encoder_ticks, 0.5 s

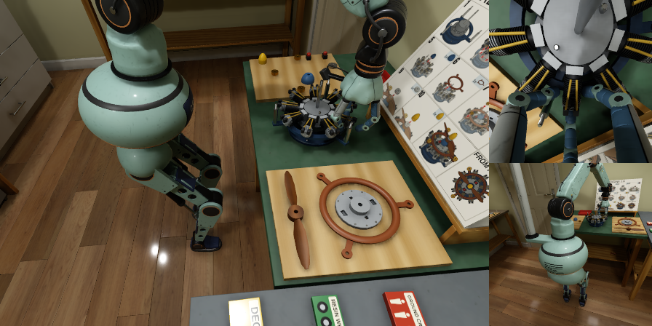R joints 24 41 87 6 47 -51, 492 -230 866, -3 3 -100, 92 39 -1, 38, tips 0 -27 146, 24 14 147, -22 13 146. Torso joints 269. Base. Camera 194 -765 1342, 3 67 -74, 100 -8 -4
2326,2513,3033,2112,2585,1467,38,0,-27,146,24,14,147,-22,13,146,269,0,0,2048

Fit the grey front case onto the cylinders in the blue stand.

2328,2518,3016,2111,2597,1467,38,0,-27,146,23,14,147,-23,14,147,269,0,0,2048
